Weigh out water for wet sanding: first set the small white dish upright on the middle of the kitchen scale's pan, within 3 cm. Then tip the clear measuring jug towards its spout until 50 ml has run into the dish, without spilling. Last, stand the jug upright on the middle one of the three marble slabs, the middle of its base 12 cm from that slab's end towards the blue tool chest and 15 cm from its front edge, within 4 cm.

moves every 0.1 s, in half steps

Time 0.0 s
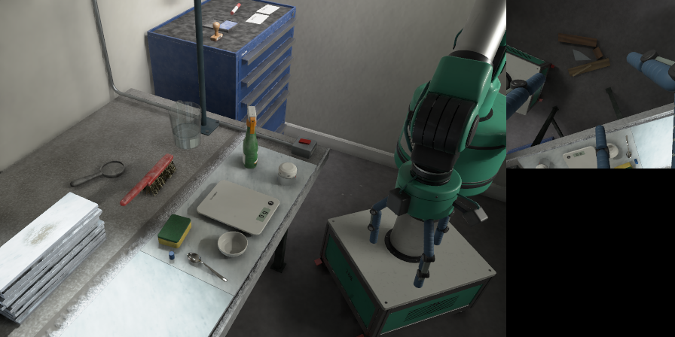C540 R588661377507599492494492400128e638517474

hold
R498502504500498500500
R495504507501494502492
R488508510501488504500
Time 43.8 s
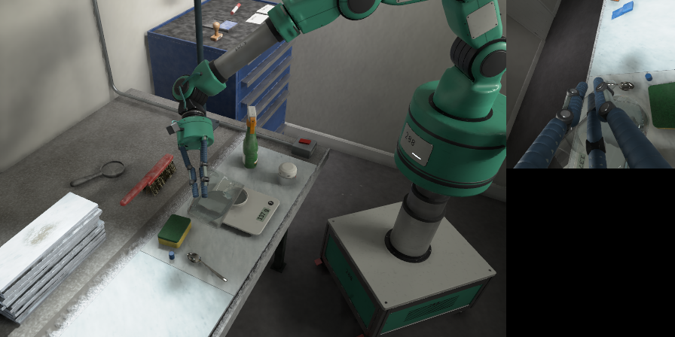C540 R477687445518552417402498478016e571580523

hold
hold
hold
R500496500502500499500
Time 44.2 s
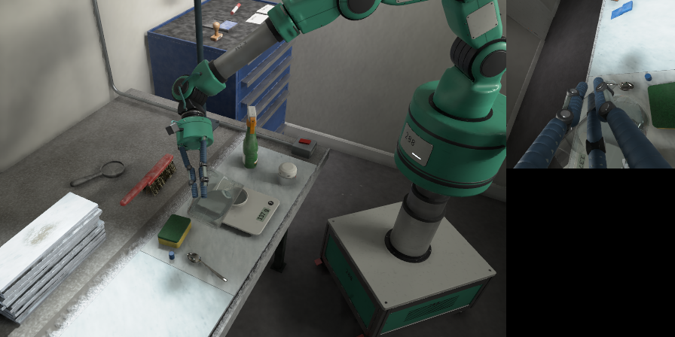C540 R477687445517552417402498478016e571580523

hold
hold
R501498502
hold
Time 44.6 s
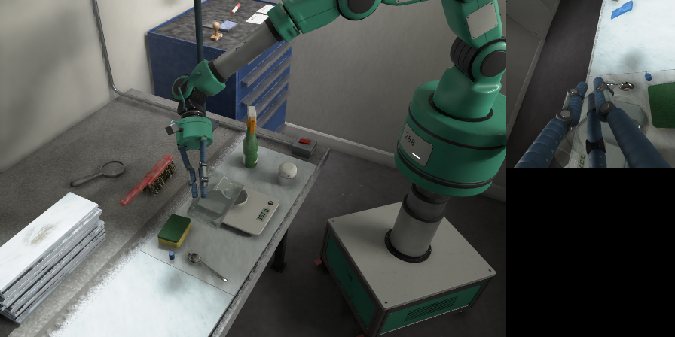C540 R477687445518553417402498478016e571580523

hold
hold
hold
hold
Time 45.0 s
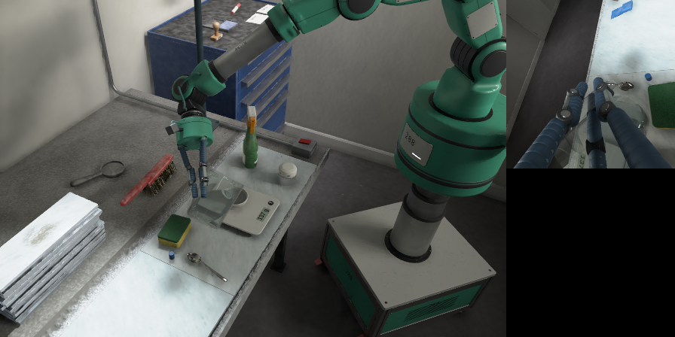C540 R477687445517553417402498478016e571580523

hold
hold
R497498497503504497500
R494498492505506493500
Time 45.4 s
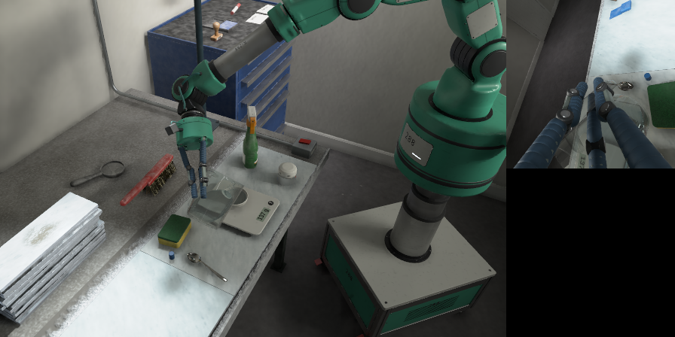C540 R477688444517553417402499480016e571580523

R489498486508510491500
R483498483508516488500
R477498478511522486500
R472500472513524481500
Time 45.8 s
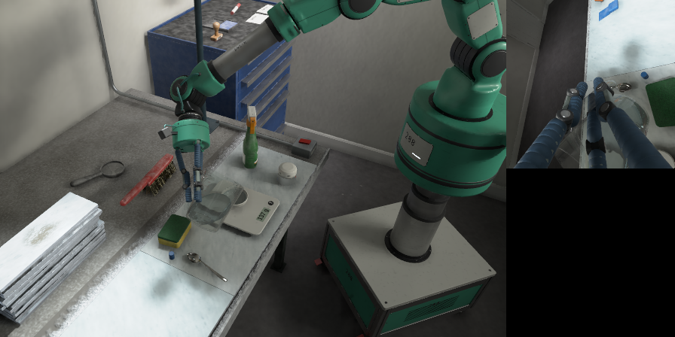C540 R473688440512557419401510492016e571579520

R468500467516526479500
R466502465516530479500
R466498468515532480500
R469500468513530479500
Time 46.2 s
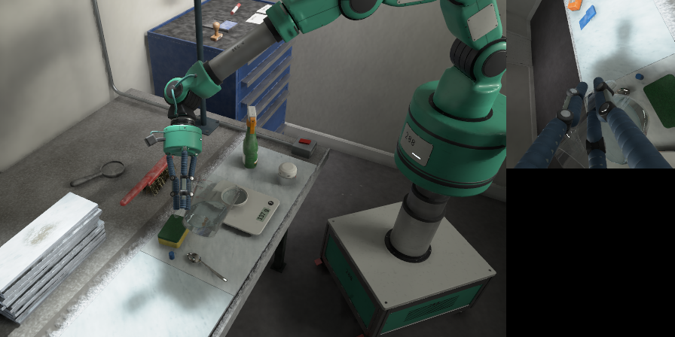C540 R466688434506563422403523511016e570578515

R468502467513530479500
R466502468513532479500
R469500468512532480500
R469500468512532480500
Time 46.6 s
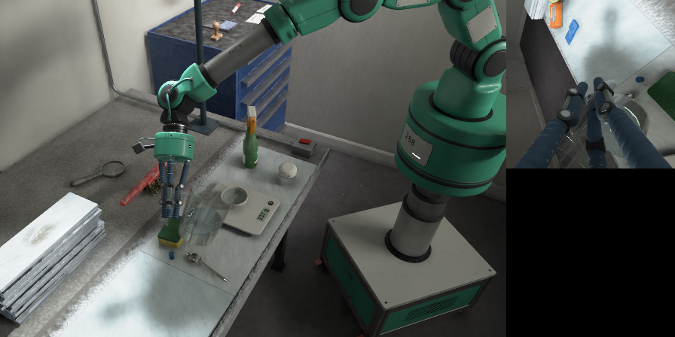C540 R459690426498569428414536537016e568577510

R468502467511532478500
R468500467511532478500
R469502468510532481500
R469502468509534482500
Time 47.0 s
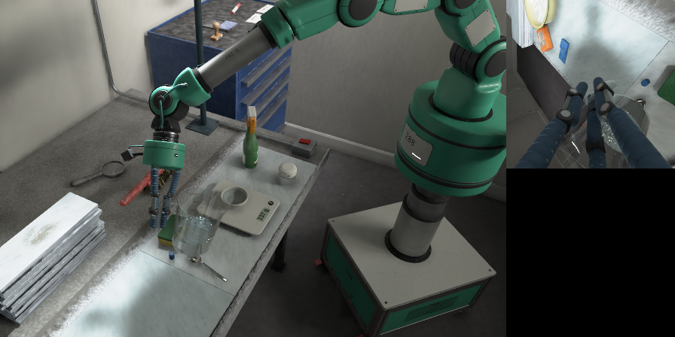C540 R452691419492574434431544557016e566578504

R469502468506536482500
R468502467504536483500
R469504468503536485500
R470502470501536486500
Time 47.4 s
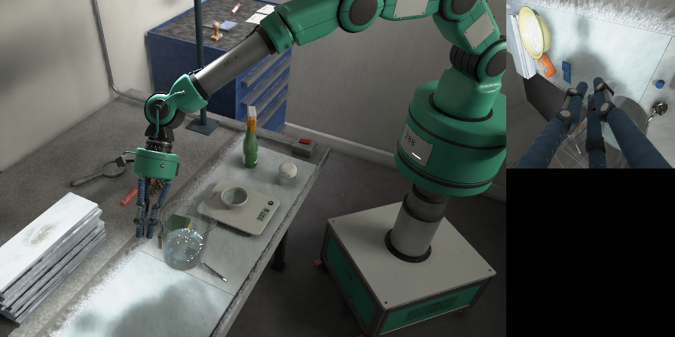C540 R445692412484577439453549574016e565579498

R470506470500536487500
R470508473500538490500
R472512469498538491500
R472520469498538491500
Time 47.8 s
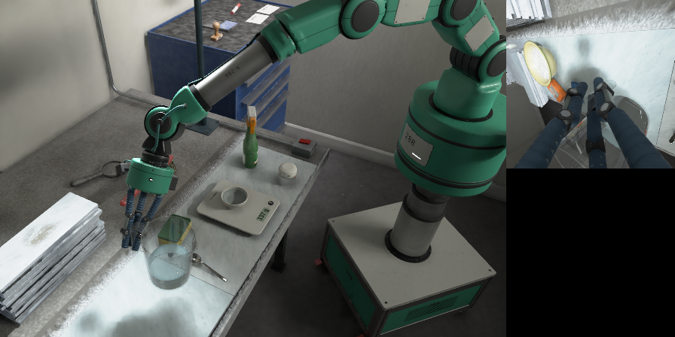C540 R439695407474578443474551582016e565581492

R472536472497534490500
R473556470498530491500
R479566478499518493500
R487560487
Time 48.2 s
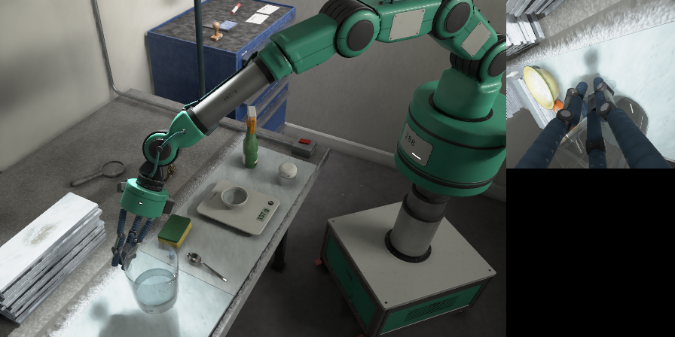C540 R433707400467580450495552585016e562589486

R493546495
R499534498
R500522500
R500516500496500498521
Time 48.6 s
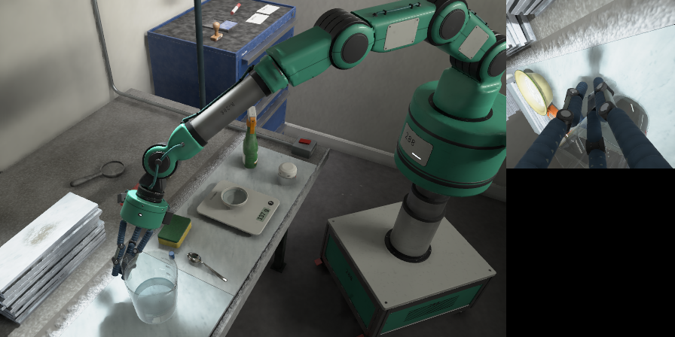C540 R432714400466579449494552585016e560596485

R502508499
R504504502
hold
hold
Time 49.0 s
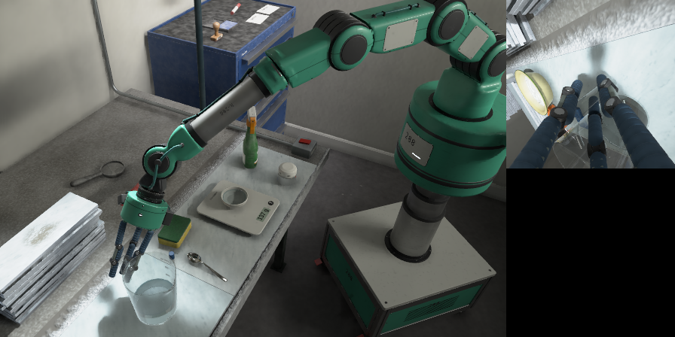C540 R432715400467579448495553584028e560598485

R500502500500500500500
R500502500
hold
hold
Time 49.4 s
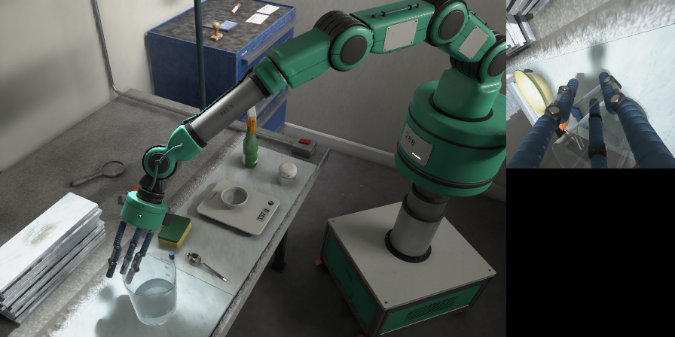C540 R432715400467579448494553584038e560598485

hold
hold
hold
R504492505
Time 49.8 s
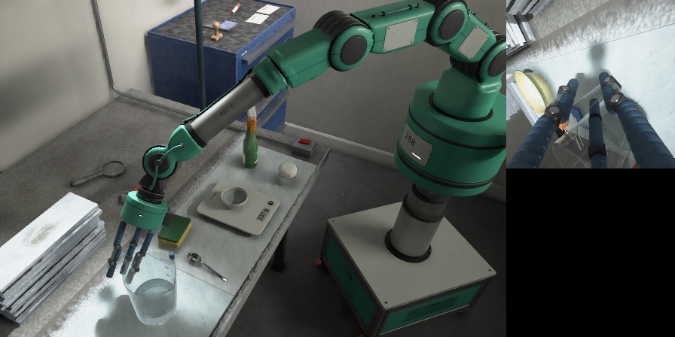C540 R432715400467579448495553584038e560598485

R507482512
R512466521
R517452527
R525440537
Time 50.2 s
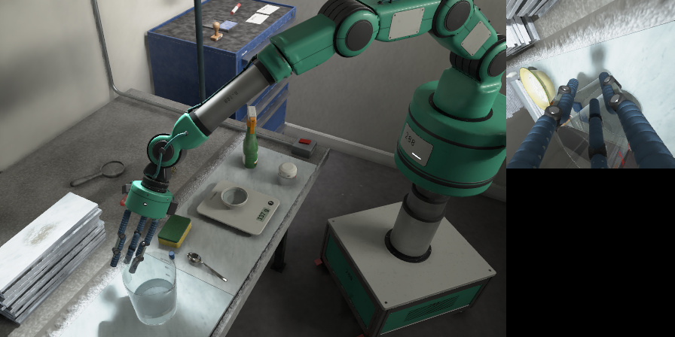C540 R435708405466578448494554584038e562590488

R527428542
R523420541
R517416530
R514426520
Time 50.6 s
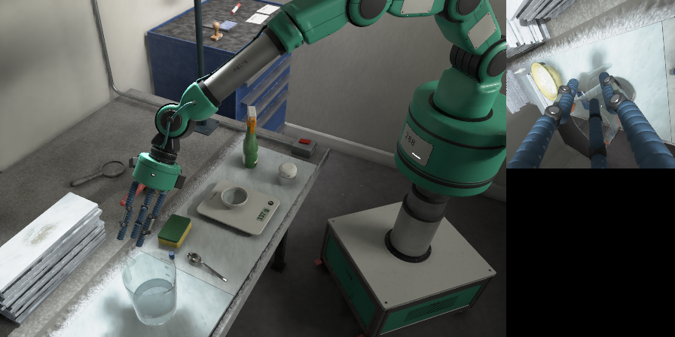C540 R439692412466578448494554584038e567574493

R510436512
R506456508
R502472506
R503488503
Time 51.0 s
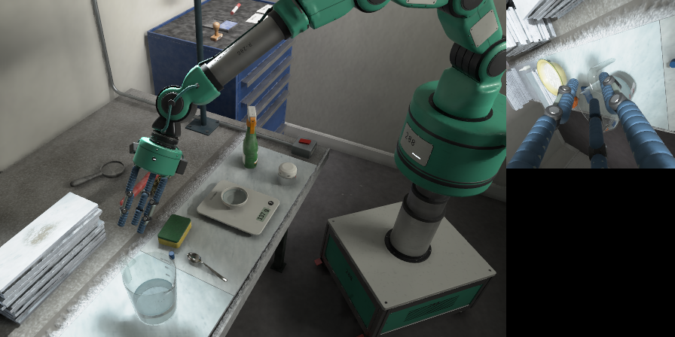C540 R441684414467579448495553584038e570566495

hold
R500498500
hold
hold
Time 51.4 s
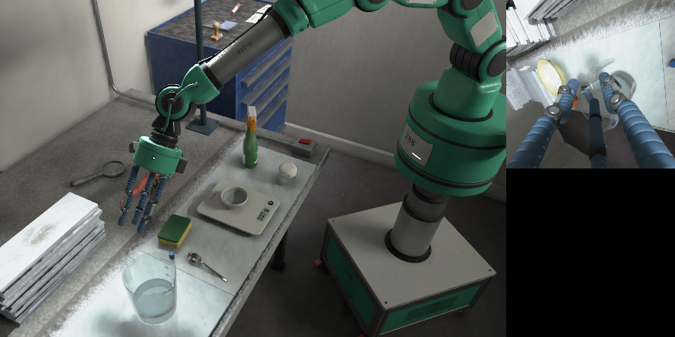C540 R441683414467579448495553584038e570566495

hold
R500498500
hold
hold
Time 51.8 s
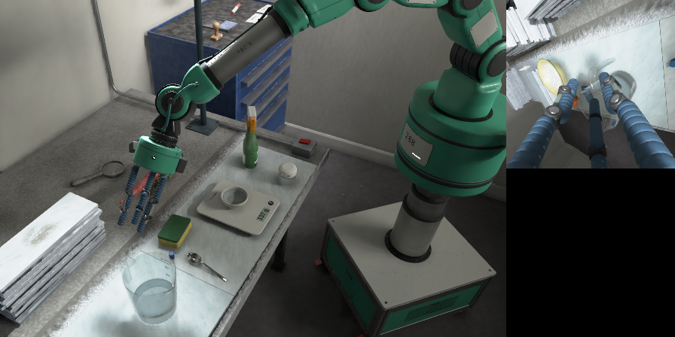C540 R441683414467579448495553584038e570566495

R500498500
hold
hold
hold
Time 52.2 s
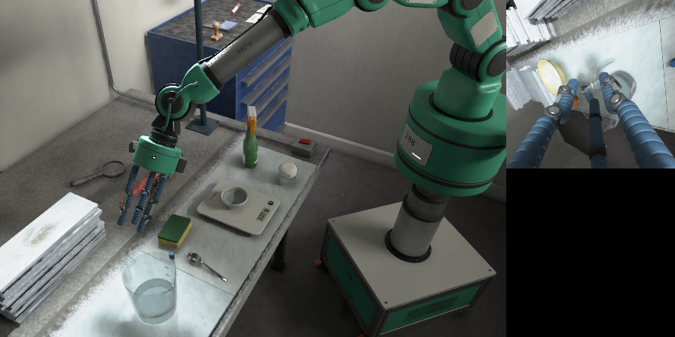C540 R441683414467579448495553584038e570565495

hold
hold
hold
hold
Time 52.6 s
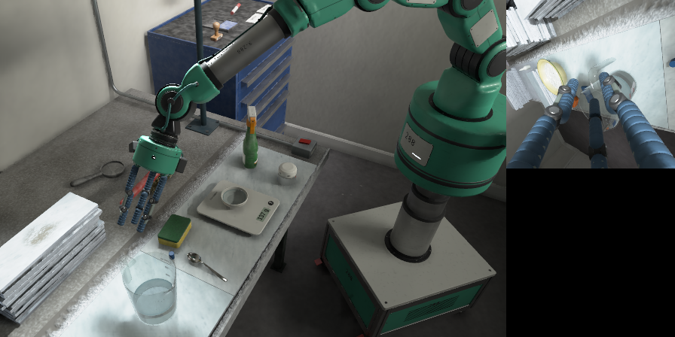C540 R441683414467579448495553584038e570565495

hold
hold
hold
hold
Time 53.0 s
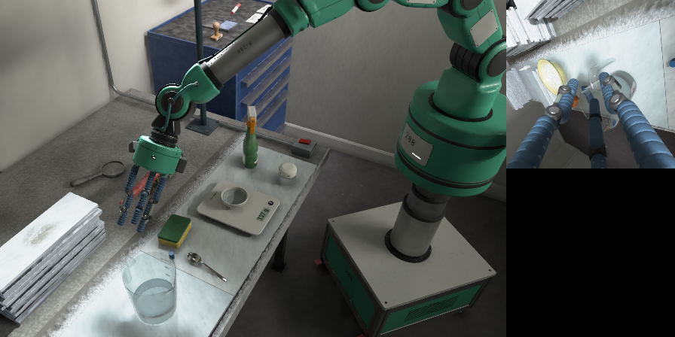C540 R441683414467579448495553584038e570565495

hold
hold
hold
hold
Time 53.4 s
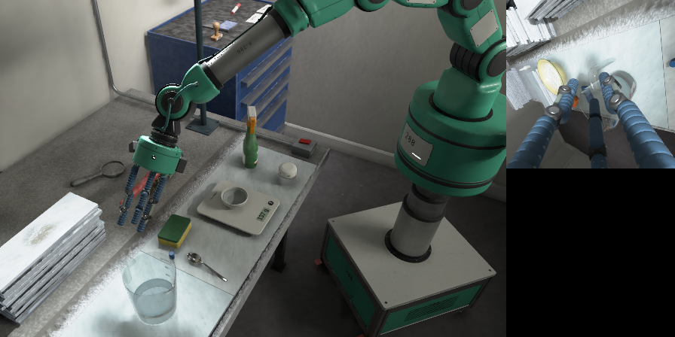C540 R441683414467579448495553584038e570565495

done
